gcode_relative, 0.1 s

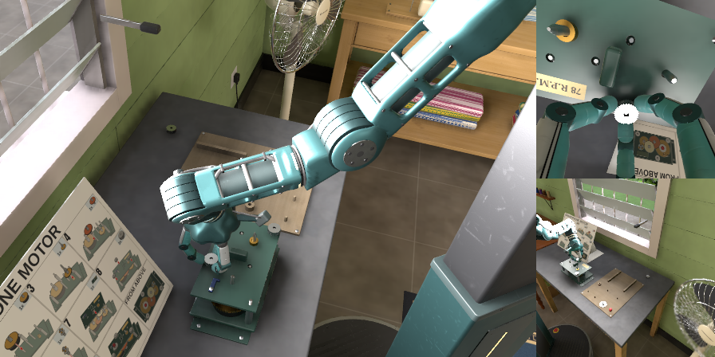R 173 416 94, 0 -1 -100, -62 79 -1, 23, tips 0 -20 152, 17 10 153, -17 10 153. Base. Camera -383 618 892, 63 -34 -70, -40 -91 9

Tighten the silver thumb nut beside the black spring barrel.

G91 G1 X0.0 Y1.4 Z0.4 A0.2 B0.0 C12.1 S26.7
M100 (thumb) 0.0 -1.7 0.5
M100 (index) 1.7 1.0 -0.2
M100 (middle) -1.7 1.0 -0.1
